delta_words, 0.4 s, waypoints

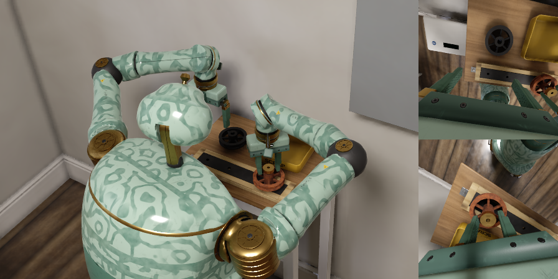R 61 1206 1267, -1 100 0, -98 -1 -18, 42. L -100 1142 1439, 0 100 -1, 80 -1 -61, 110. Base. Camera 1294, -6 65 76, 100 9 0

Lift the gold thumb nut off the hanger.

R down 1 cw 51 L right 0 B500500500
